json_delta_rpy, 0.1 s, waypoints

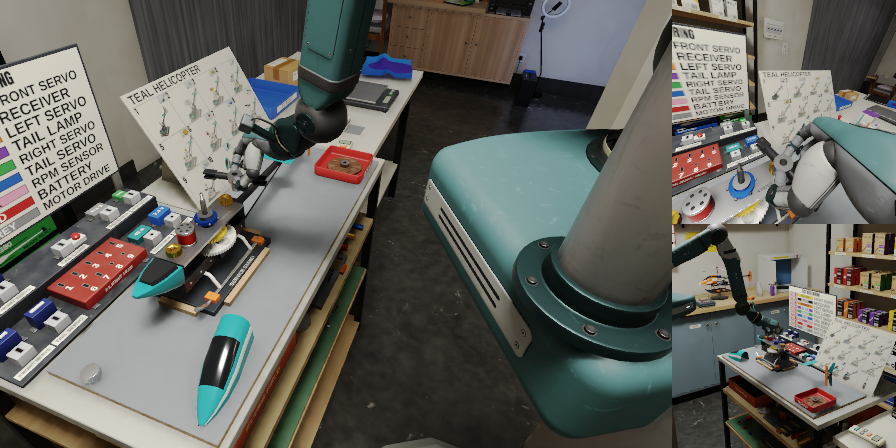R 444 411 201, -7 55 -83, 99 12 0, 10, tips 17 29 106, 18 64 108, 6 45 63. Base. Camera -188 359 604, 76 -17 -63, -18 -98 5

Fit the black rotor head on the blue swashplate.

{"arm": {"position": {"x": -8.7, "y": 26.1, "z": 15.6}, "rotation": {"roll": 0.1, "pitch": 0.0, "yaw": 2.3}, "grip": 0.00, "thumb": {"thumb_x": 0.1, "thumb_y": 4.7, "thumb_z": -2.4}, "index": {"index_x": 0.9, "index_y": -9.7, "index_z": -4.7}, "middle": {"middle_x": 0.0, "middle_y": 0.1, "middle_z": -0.1}}, "base": {"forward": -0.1, "left": 0.0, "turn_left": 0.0}}
